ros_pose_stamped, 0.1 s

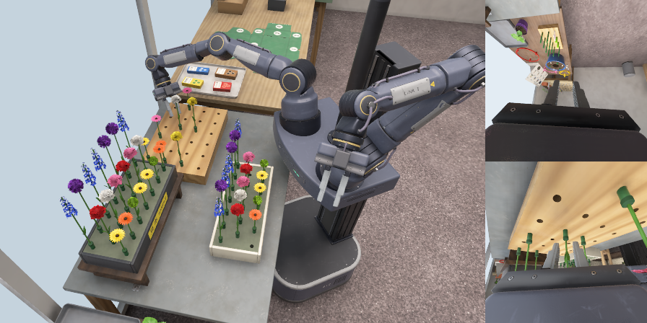R 481 -484 865, -10 66 -74, -99 -15 0, 26. L 302 369 1234, 51 51 -69, -71 71 0, 26. Base. Camera 673 738 1914, -26 -61 -75, -92 38 1
right_pose: {position: {x: 0.4814, y: -0.4841, z: 0.8650}, orientation: {x: -0.708, y: 0.608, z: 0.272, w: 0.234}}
right_gripper: {position: 0.0261}
left_pose: {position: {x: 0.3015, y: 0.3691, z: 1.2342}, orientation: {x: -0.350, y: 0.850, z: 0.151, w: 0.362}}
left_gripper: {position: 0.0260}
base: {forward: 0.0000, left: 0.0000, turn_left: 0.000}

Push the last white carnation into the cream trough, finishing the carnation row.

right_pose: {position: {x: 0.4804, y: -0.4766, z: 0.8568}, orientation: {x: -0.708, y: 0.608, z: 0.272, w: 0.234}}
left_pose: {position: {x: 0.3017, y: 0.3689, z: 1.2343}, orientation: {x: -0.350, y: 0.851, z: 0.151, w: 0.362}}
base: {forward: -0.0001, left: 0.0000, turn_left: 0.000}
